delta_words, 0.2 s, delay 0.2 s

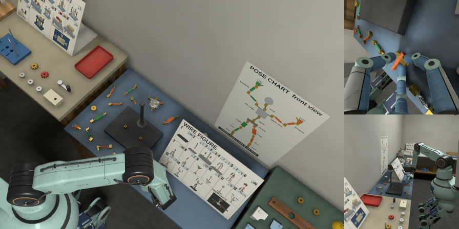R -18 1512 437, -46 64 62, 38 77 -52, 17, tips 0 -21 147, 12 7 147, -12 7 147. Base. Camera 2192, 8 89 44, 100 -9 0

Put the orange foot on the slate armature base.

R up 6 close 15t500500500i495500498m506500497 B500500500
